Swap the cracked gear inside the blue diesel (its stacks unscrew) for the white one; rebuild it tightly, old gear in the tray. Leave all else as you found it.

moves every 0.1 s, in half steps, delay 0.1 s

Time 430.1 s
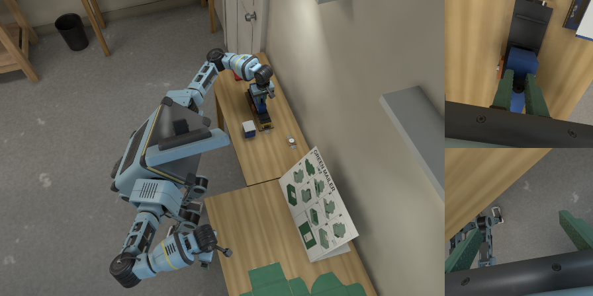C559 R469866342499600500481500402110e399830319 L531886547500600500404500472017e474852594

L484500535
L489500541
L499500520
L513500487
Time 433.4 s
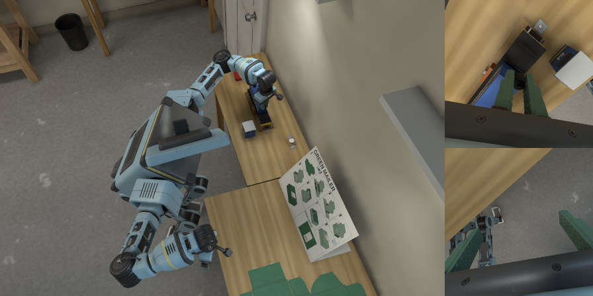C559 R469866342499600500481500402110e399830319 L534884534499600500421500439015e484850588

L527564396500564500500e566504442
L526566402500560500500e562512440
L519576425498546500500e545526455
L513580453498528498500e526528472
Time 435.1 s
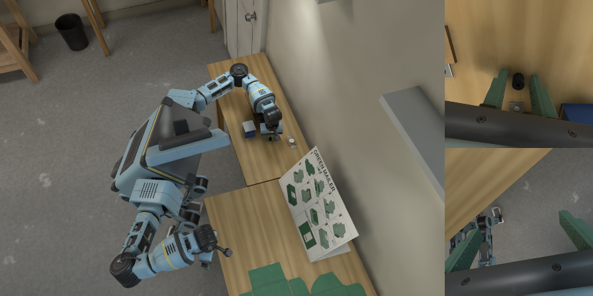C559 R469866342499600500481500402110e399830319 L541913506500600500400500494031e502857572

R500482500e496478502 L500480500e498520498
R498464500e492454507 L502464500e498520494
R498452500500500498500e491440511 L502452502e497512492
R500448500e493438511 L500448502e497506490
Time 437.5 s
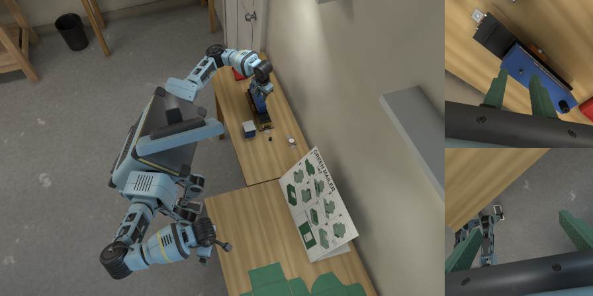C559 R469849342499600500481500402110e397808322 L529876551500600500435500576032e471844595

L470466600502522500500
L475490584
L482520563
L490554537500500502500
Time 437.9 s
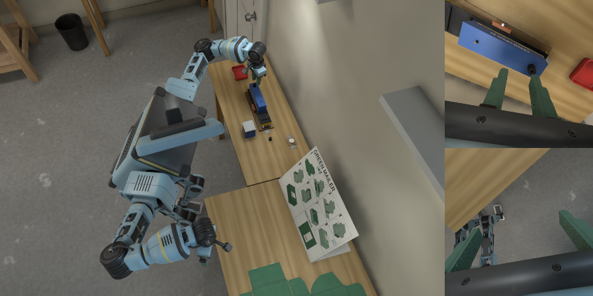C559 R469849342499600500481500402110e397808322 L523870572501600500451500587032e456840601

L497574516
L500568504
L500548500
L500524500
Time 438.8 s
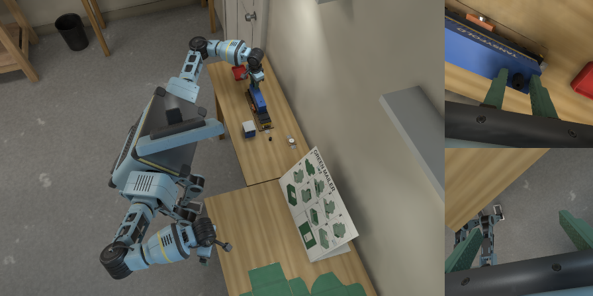C559 R469849342499600500481500402110e397808322 L522886577500600500451500587032e450838602

hold
hold
hold
hold
L500500500500474500500
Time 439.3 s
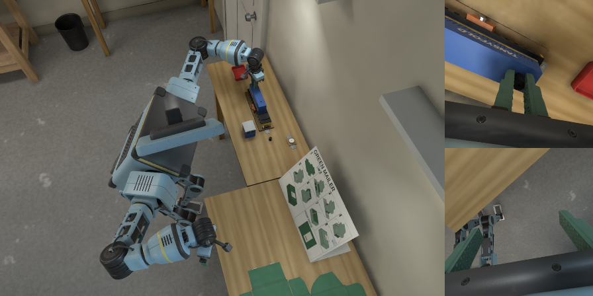C559 R469849342499600500481500402110e397808322 L522886577500600500451500587015e450838602

L500500500500430500500
L500498500500396500500
L500498500500386500500
L500498500500384498500
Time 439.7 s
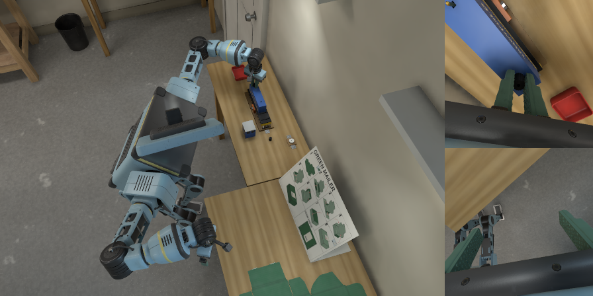C559 R469849342499600500481500402110e397808322 L522886576500600500413500549015e450838602

L500498500500384498500
L500498500498398500500
L500498500498440500500
hold
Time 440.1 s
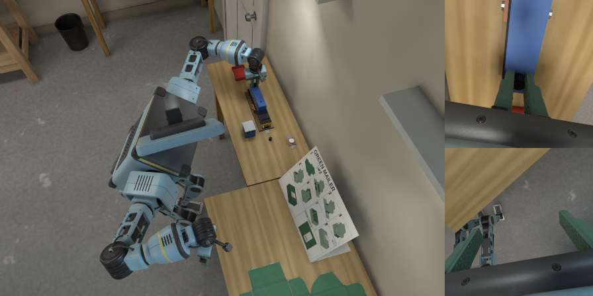C559 R469849342499600500481500402110e397808322 L522886576500600500403500475015e450838602

hold
L500498500500500498510
hold
hold
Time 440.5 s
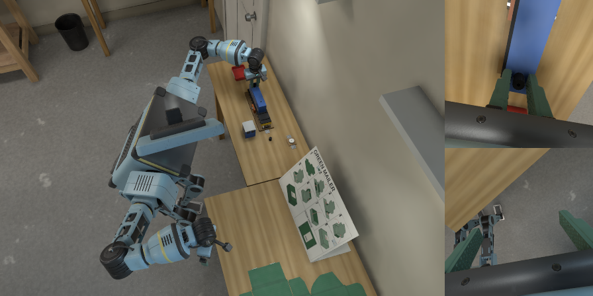C559 R469849342499600500481500402110e397808322 L522886577500600500404500471025e450838602

hold
hold
L500502500500500502492
hold
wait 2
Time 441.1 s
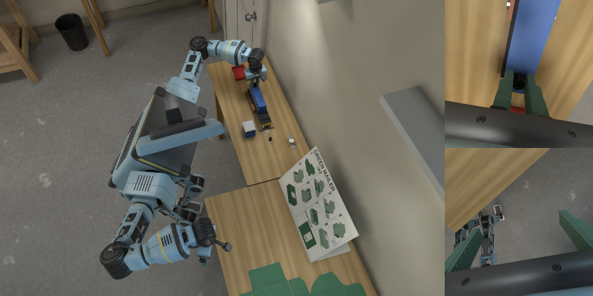C559 R469849342499600500481500402110e397808322 L522886576500600500404500471017e450838602

L496498500
L492498501
L493498511
L494498524
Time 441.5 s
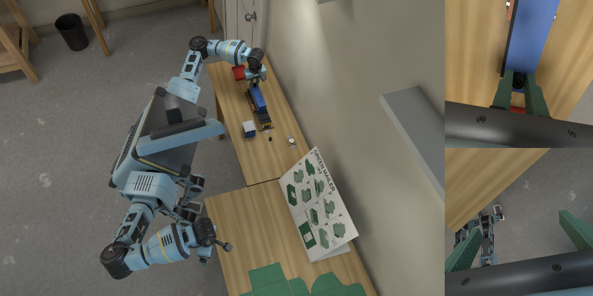C559 R469849342499600500481500402110e397808322 L522886577500600500404500471018e450838602

L499498516500500500500
L509500491
L514500469
L511500459
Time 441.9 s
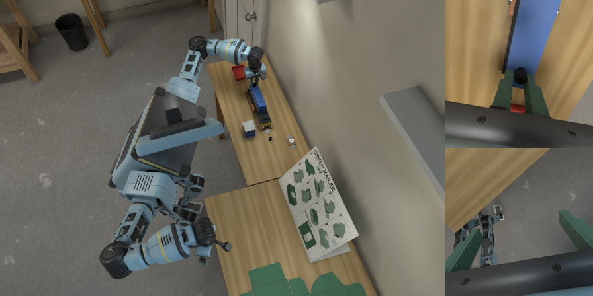C559 R469849342499600500481500402110e397808322 L522885578500600500404500471017e449838602

L501500480
L489500511
L484500535
L487500543
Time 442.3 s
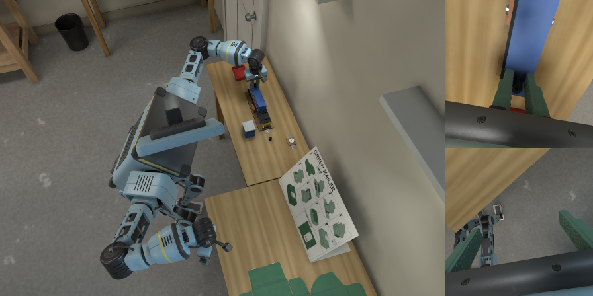C559 R469849342499600500481500402110e397808322 L522885576500600500404500472017e451838602

L497500520
L511500489
L516500467
L511500459
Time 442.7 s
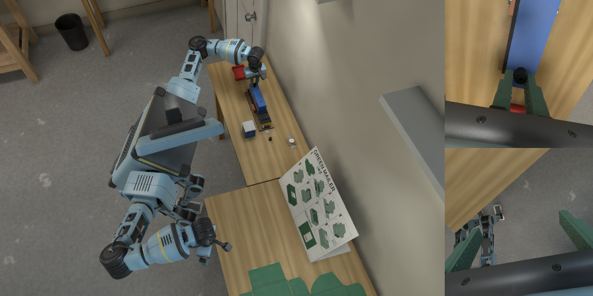C559 R469849342499600500481500402110e397808322 L522885578499600500404500471017e449837602

L501500480
L489500511
L484500535
L487500541e476494506
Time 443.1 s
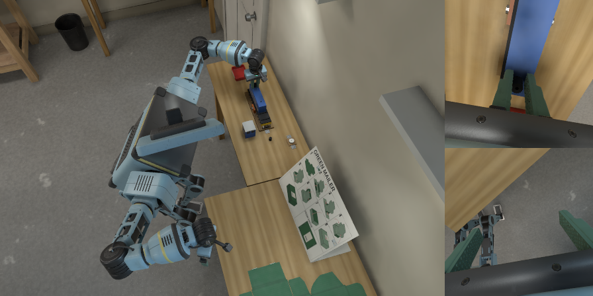C559 R469849342499600500481500402110e397808322 L522885576500600500404500472017e451838602

L497500520
L511500489
L514502467
L511500459
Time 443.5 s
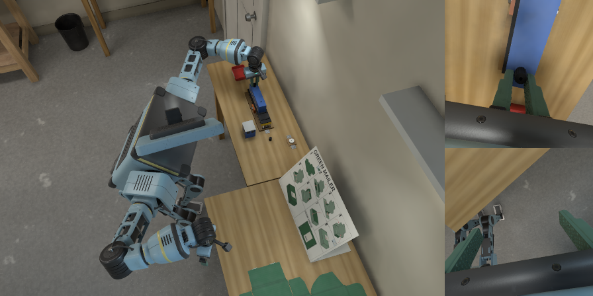C559 R469849342499600500481500402110e397807322 L522885578500600500404500471017e450838602

L501500480
L489500511
L484500535
L487500543
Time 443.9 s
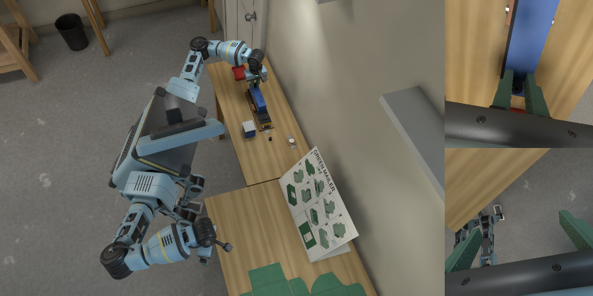C559 R469849342499600500481500402110e397807322 L522885576500600500404500472018e451838602

L497500520
L511500487
L516500465
L511500459
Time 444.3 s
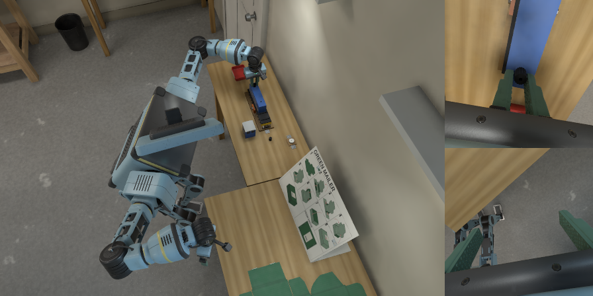C559 R469849342499600500481500402110e397807322 L522885578500600500404500471017e449838602

L501500480
L489500511
L484500535
L487500543
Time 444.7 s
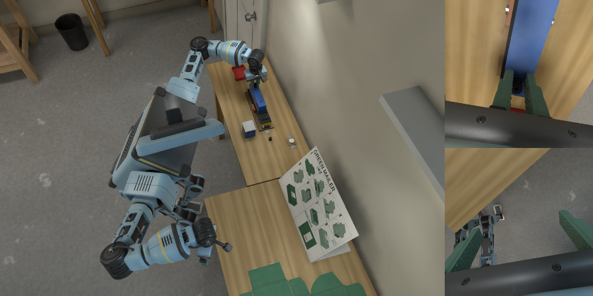C559 R469849342499600500481500402110e397807322 L522885576500600500404500472018e451838602

L497500522
L509500489
L516500465
L511500459
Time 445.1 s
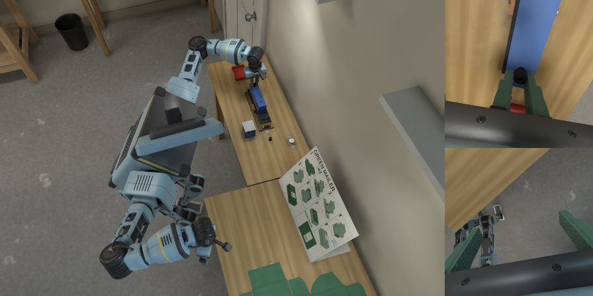C559 R469849342499600500481500402110e397807322 L522885578500600500404500471017e449838602

L501500480
L489500511
L486500533
L489500539
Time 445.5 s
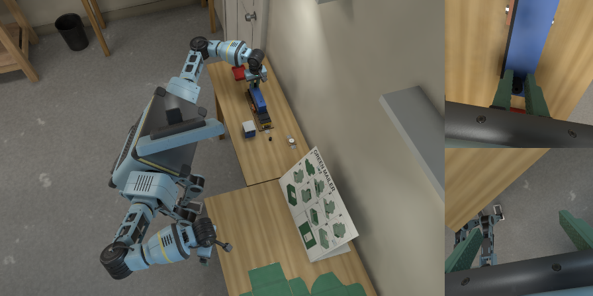C559 R469849342499600500481500402110e397807322 L522885576500600500404500472018e451838602

L495500518
L503500490
L507500480
hold
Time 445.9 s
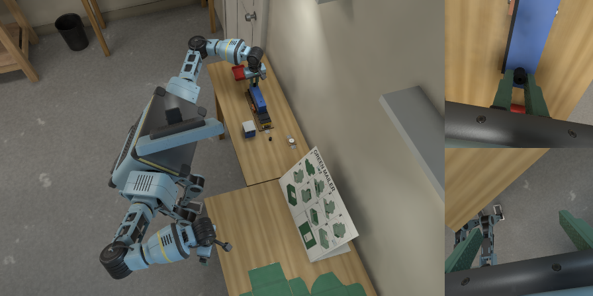C559 R469849342499600500481500402110e397807322 L522885578500600500404500471017e449837602

hold
L500500500
hold
L498500498
L494500498
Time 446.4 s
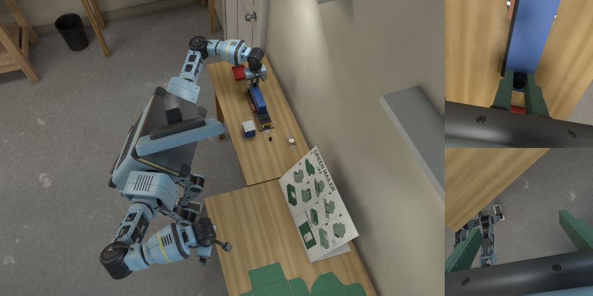C559 R469849342499600500481500402110e397807322 L522885577500600500404500471017e450838602

L493500509
L493500522
L499500514
L509500491
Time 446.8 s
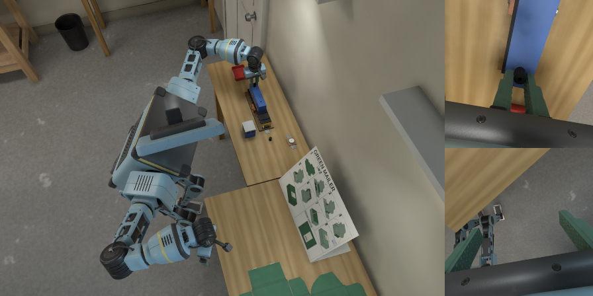C559 R469849342499600500481500402110e397807322 L521885579500600500404500471017e449837602

L514500471
L511500461
L501500480
L489500511
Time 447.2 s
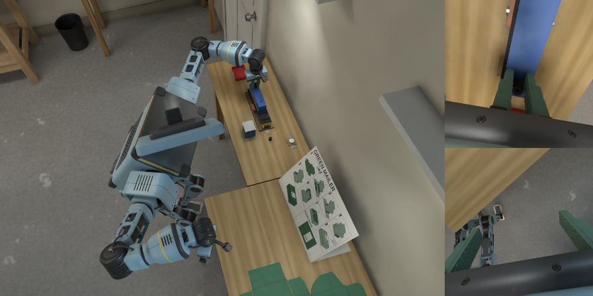C559 R469849342499600500481500402110e397807322 L523885573500600500404500472017e452839602

L484500535
L487500543
L497500522
L511500489
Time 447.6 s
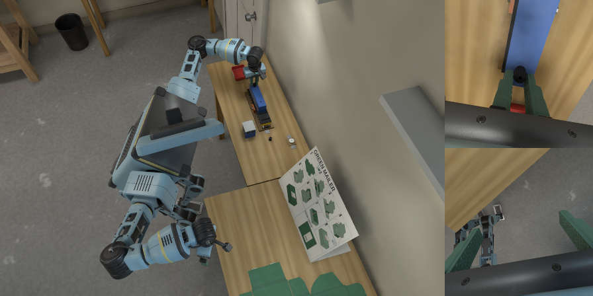C559 R469849342499600500481500402110e397807322 L521885580500600500404500471017e448837602

L516500465
L511500457
L501500480
L489500513
